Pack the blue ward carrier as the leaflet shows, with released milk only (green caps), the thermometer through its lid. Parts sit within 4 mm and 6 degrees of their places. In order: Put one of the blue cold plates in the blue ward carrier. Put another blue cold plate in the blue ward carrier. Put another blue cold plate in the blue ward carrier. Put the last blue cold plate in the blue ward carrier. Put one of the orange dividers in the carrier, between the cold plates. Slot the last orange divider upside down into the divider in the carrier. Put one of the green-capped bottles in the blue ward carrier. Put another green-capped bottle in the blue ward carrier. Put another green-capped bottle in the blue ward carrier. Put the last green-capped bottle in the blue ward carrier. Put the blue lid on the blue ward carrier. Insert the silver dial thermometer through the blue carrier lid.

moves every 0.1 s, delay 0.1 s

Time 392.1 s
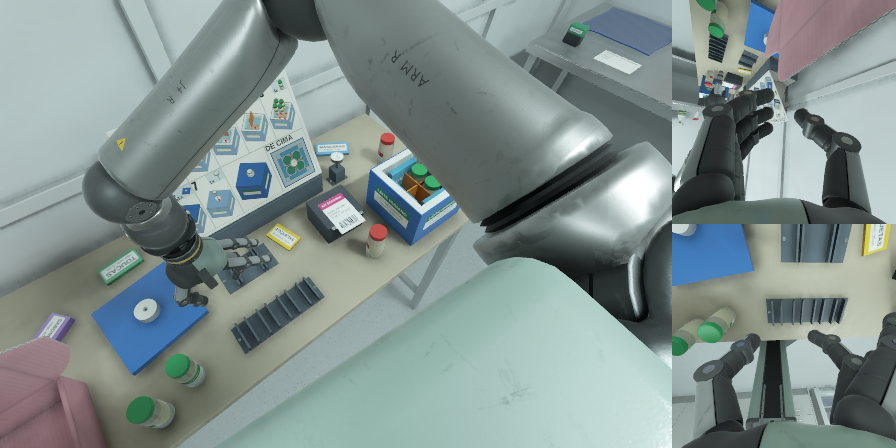C555 R445647316506600505574493567055t500463645i523602629m500536647r477601631e497528333 L353596260525571566406500535024t500521645i523480647m500480647r477480647e381550151

B476539525
B481532520
B486525515
B491516510
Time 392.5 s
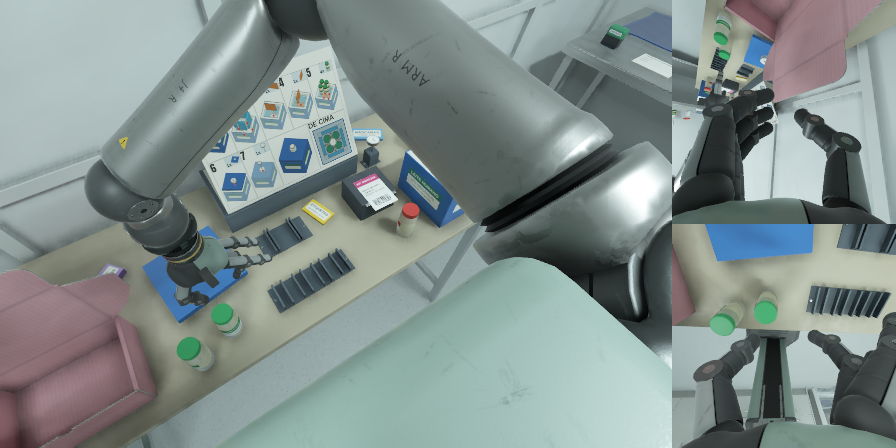C555 R446647316506600505574493567055t500463645i523602629m500536647r477601631e497529333 L354595261524571566406500535024t500521645i523480647m500480647r477480647e380550151

B496507505
hold
hold
hold
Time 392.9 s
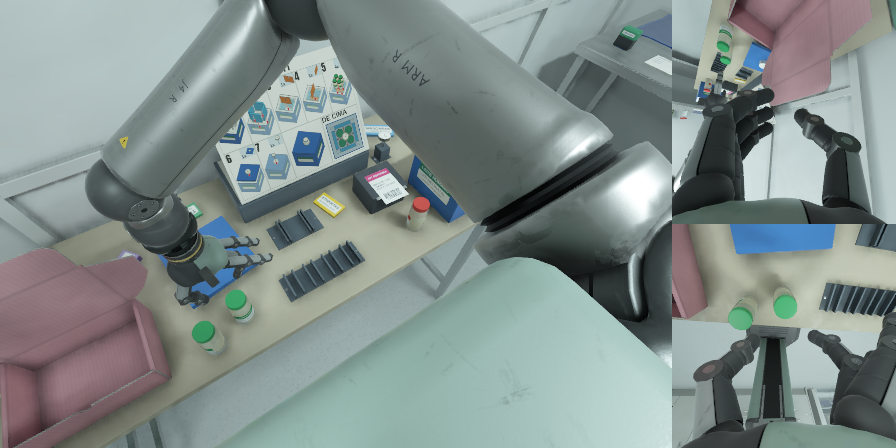C555 R446647317506600505574493567055t500463645i523602629m500536647r477601631e498529334 L354596261525571566406500535024t500521645i523480647m500480647r477480647e381550152

hold
hold
hold
hold
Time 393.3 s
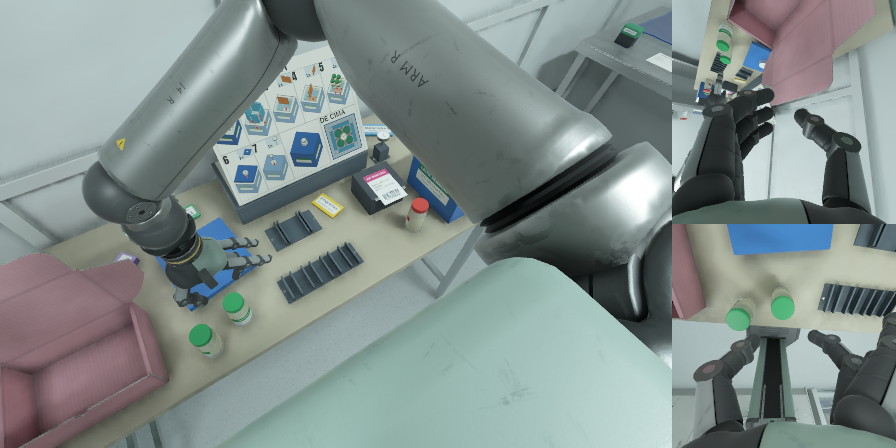C555 R445647315506600504573493567055t500463645i523602629m500536647r477601631e497529332 L353595260524571566406500535024t500521645i523480647m500480647r477480647e380550151

hold
hold
R503506501
R503514501
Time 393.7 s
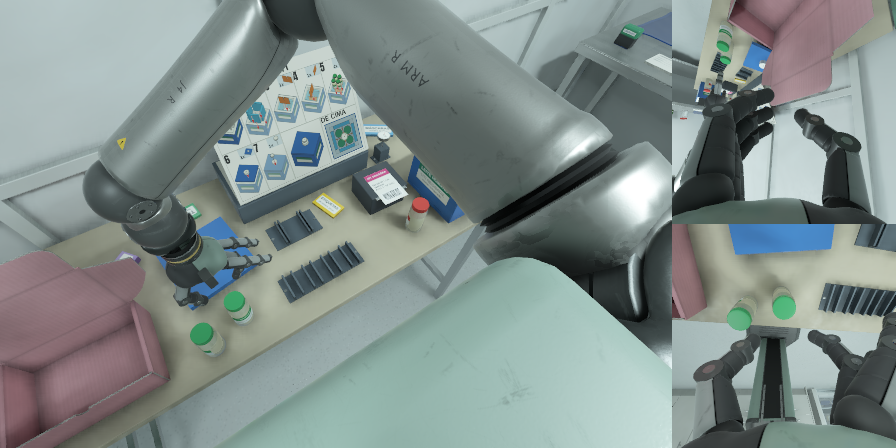C555 R445647316505600504574493567055t500463645i523602629m500536647r477601631e497529333 L353595260524571566406500535024t500521645i523480647m500480647r477480647e380550151

R503523501500499500500
R504528502
R503525502
R503517501 L502499500
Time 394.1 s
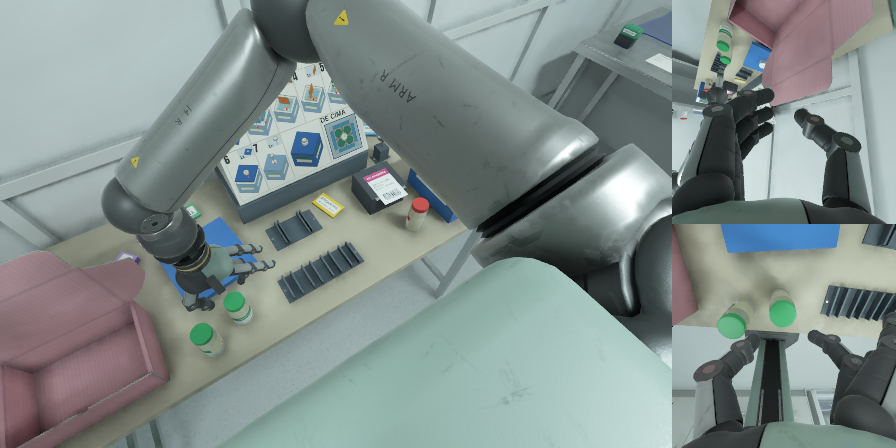C555 R446656316506600504573493568055t500463645i523602629m500536647r477601631e495535333 L353595260524571566406500535024t500521645i523480647m500480647r477480647e380550151

R502508500
hold
hold
hold
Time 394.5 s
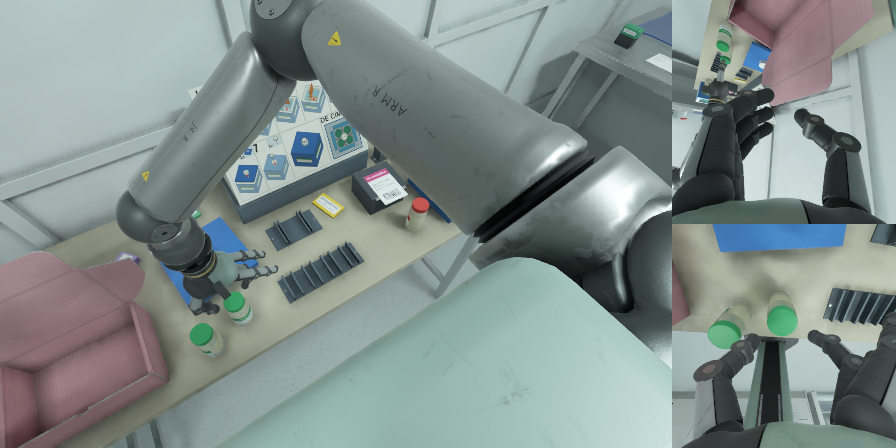C555 R446661317506600504573493568055t500463645i523602629m500536647r477601631e494539333 L353595260524571566406500535024t500521645i523480647m500480647r477480647e380550151

hold
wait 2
R502499499
hold
hold
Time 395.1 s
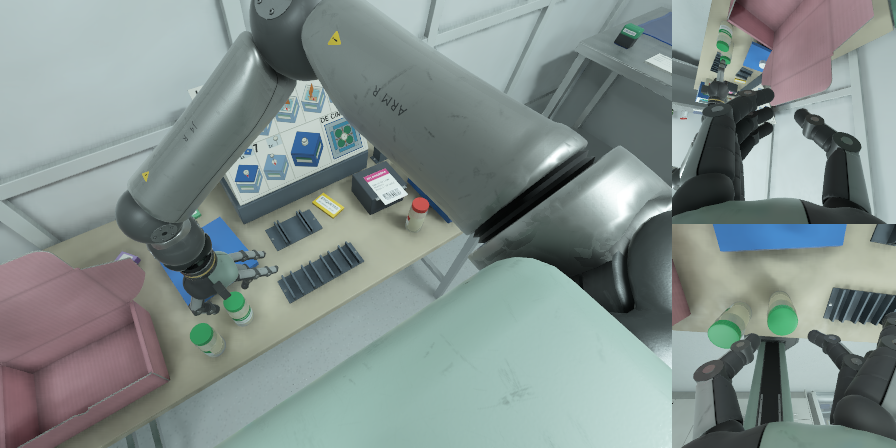C555 R446661316506600504573493568055t500463645i523602629m500536647r477601631e494539333 L353595260524571566406500535024t500521645i523480647m500480647r477480647e380550151

hold
R500504503500500501500
R499509505
R499513504
R500514501e499516502
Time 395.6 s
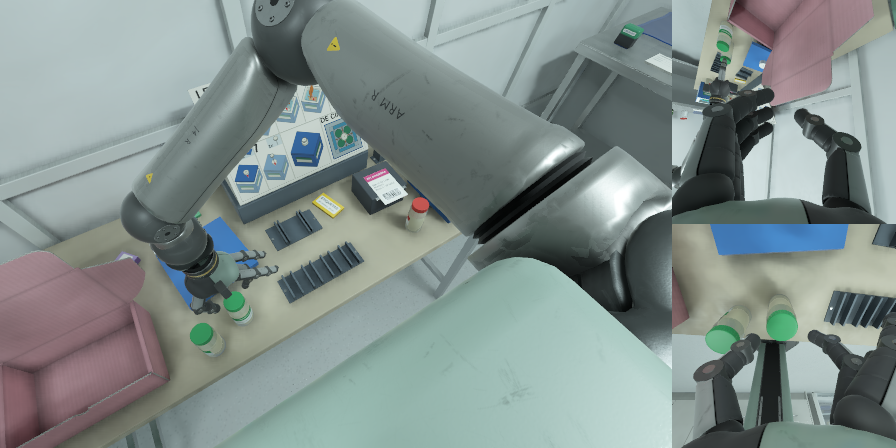C555 R445663318505600504573494568055t500463645i523602629m500536647r477601631e494540333 L353595260524571566406500535024t500521645i523480647m500480647r477480647e380550151

R502513500e501518503
R503512500e500516501
R503507500e501510502
R501501500e500503501
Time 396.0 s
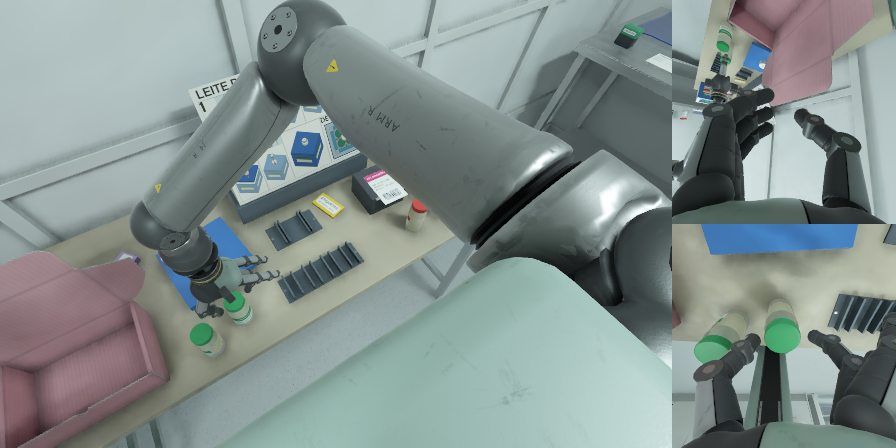C555 R446669318505600504573494568055t500463645i523602629m500536647r477601631e494547334 L353596260524571566406500535024t500521645i523480647m500480647r477480647e380550151

hold
Rt500502500m500498500r500502498
Rt500505500m500495500
Rt500509500m500491500
Rt500504500m500497500
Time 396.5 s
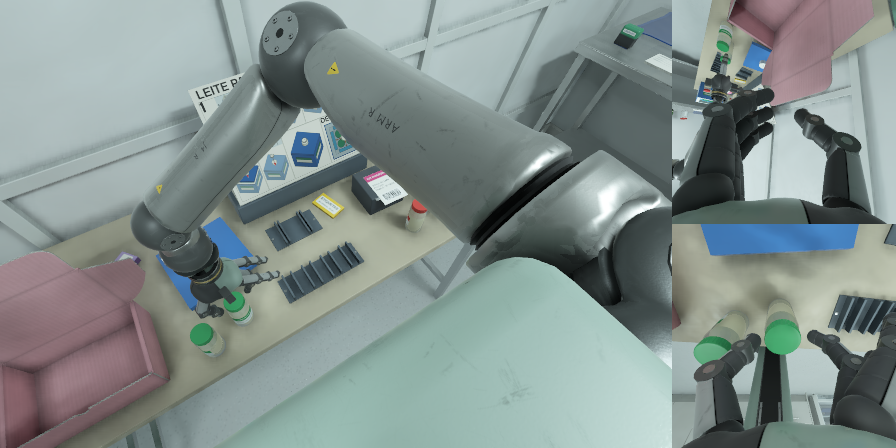C555 R445670318505600504573494568052t500464645i523602629m500534647r477600631e495548334 L353596260524571566406500535024t500521645i523480647m500480647r477480647e380550151

Rt500504499i500499502m500494499r500501499
Rt500508498i500497503m500488497r500499501
Rt500512497i500494505m500483495r500495504
Ri500494505m500485496r500493505
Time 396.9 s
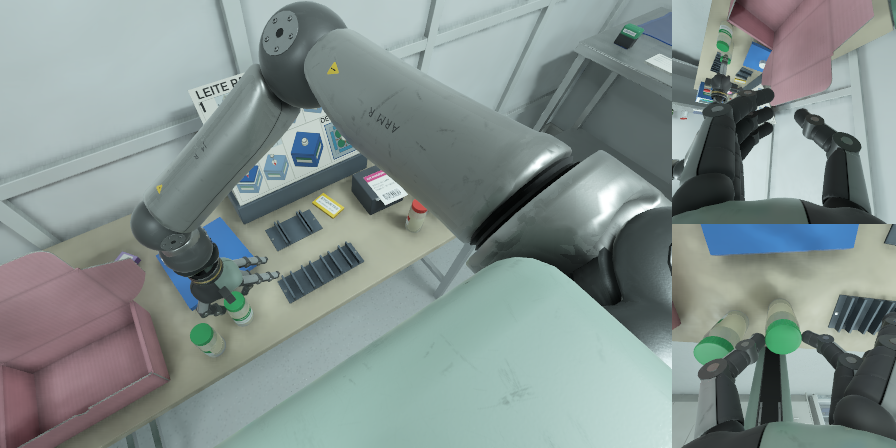C555 R445670318505600504573494568040t500470645i523602630m500527646r477599632e495548334 L353596260524571566406500535024t500521645i523480647m500480647r477480647e380550151

R502497500t500511497i500494505m500485496r500493505
R502487500i500494505r500493505
R502474500t500511498i500493505r500493504
R504460503500501501500i500493504r500493504
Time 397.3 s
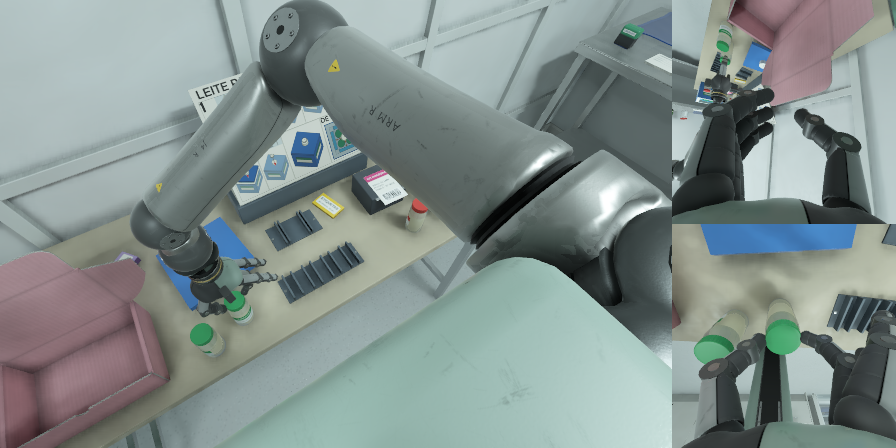C555 R446668318505600504573494568037t500471644i523595636m500526646r477592638e495546335 L353596260524571566406500535024t500521645i523480647m500480647r477480647e380550151

R510450506500502500500i500494504r500494503
R518450512500504500500i500493504r500494503
R526454519500505500500i500493504r500494503
R535464525499507500500i500496502r500495503
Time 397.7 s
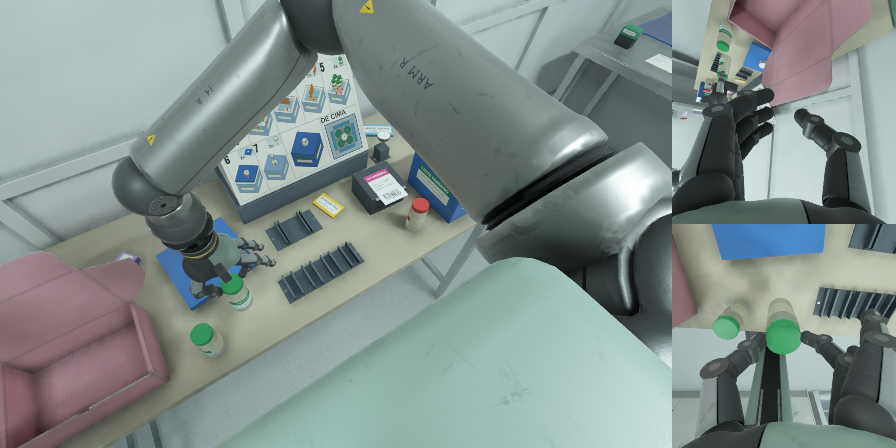C555 R450649321504600505575494566037t500471645i523587641m500526646r477583642e503533338 L353596260525571566406500535024t500521645i523480647m500480647r477480647e380550151

R540473530499508500500i500497501r500496502
R544483532500509499500e543485512
R545490532500509499500i500497501r500499500e542489510
R546493533500509500500i500497501e546495510
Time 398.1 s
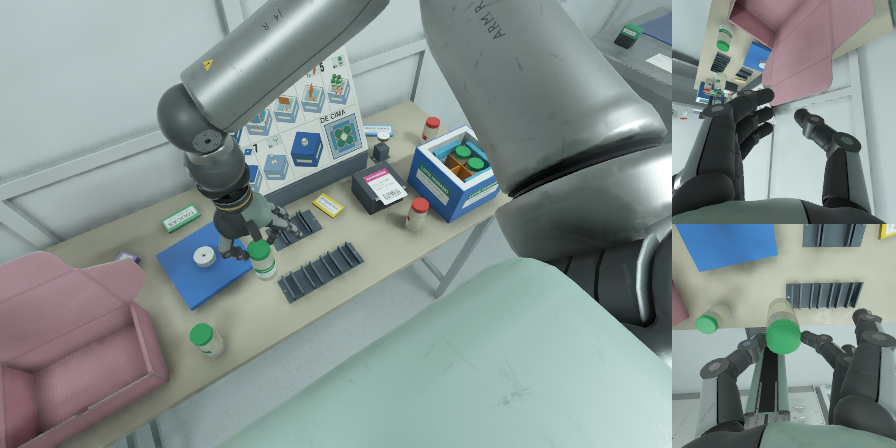C555 R465636333504600504582494556037t500471645i523581644m500526646r477578645e523523344 L353595260524571566406500535024t500521645i523480647m500480647r477480647e380550150

R545493533500509500500e548503510
R547493533500510499500e551509509
R547494534500510499500e548507505
R547494534500510500500e550512503
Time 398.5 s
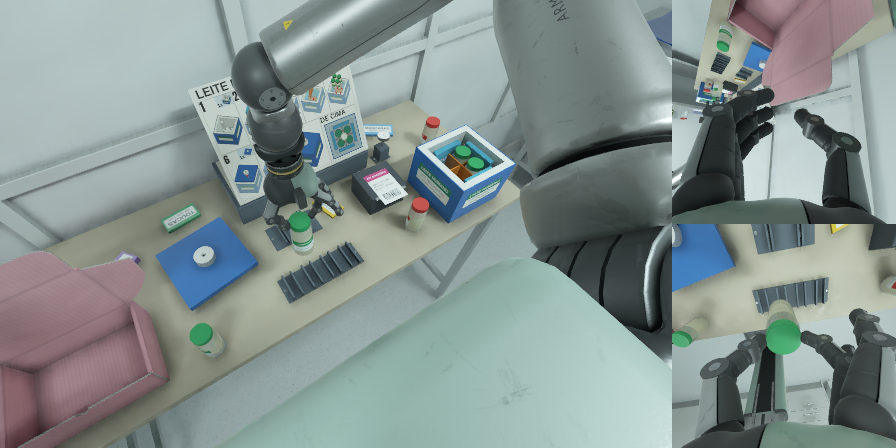C555 R485633348505600503589494544037t500471645i523578645m500526646r477578645e545523349 L353595260524571566406500535024t500521645i523480647m500480647r477480647e380550151

R546493533501509500500
R547494533501509499500
R545493533500509500500
R545494533500510500500
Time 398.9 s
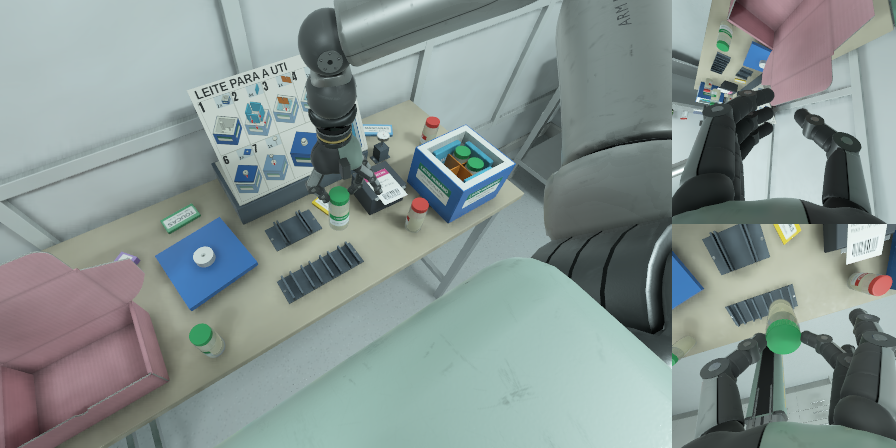C555 R504631362506600502595494531037t500471645i523578645m500526646r477578645e565527348 L353595260524571566406500535024t500521645i523480647m500480647r477480647e379550150

R546493534501510500500
R547494534500509499500
R546493533500509499500e521501492
R546494533500510500500e517501493
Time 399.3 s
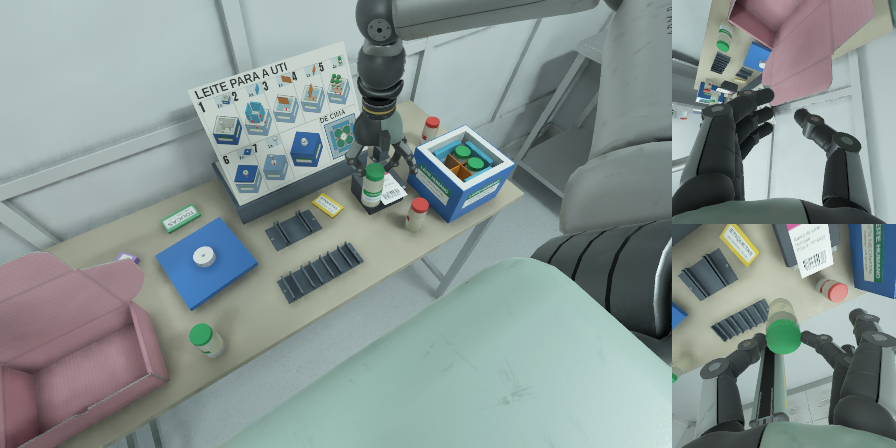C555 R524629377506600501598494517037t500471645i523578645m500526646r477578645e580529344 L352595260524571566406500535024t500521645i523480647m500480647r477480647e379550150

R545493533501510500500e514502494
R545493533501509499500e510503496
R545493533501509499500e505502498
R545494532500509500500e501502500
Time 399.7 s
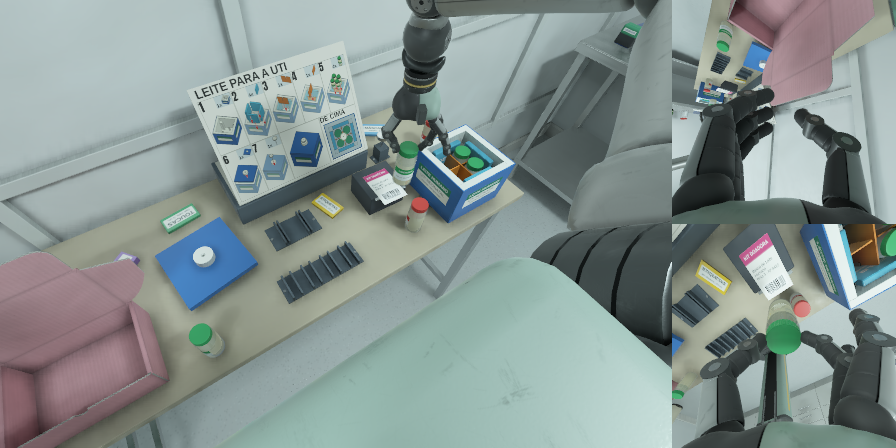C555 R544626392506600500600494503037t500471645i523578645m500526646r477578645e587530341 L352595260524571566406500535024t500521645i523480647m500480647r477480647e379550150

R545494533500510500500e497503502
R545493533501510499500e491502505
R545493533501509499500
R544495533501509500500
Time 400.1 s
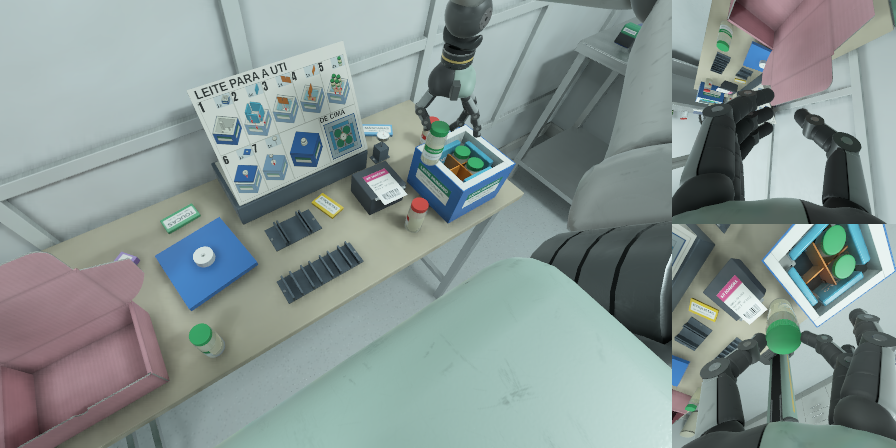C555 R563624406506600499599494488037t500471645i523578645m500526646r477578645e586531342 L352595260524571566406500535024t500521645i523480647m500480647r477480647e379550150

R541499530501509500500
R528508520501506499500
R514515509
R506511502
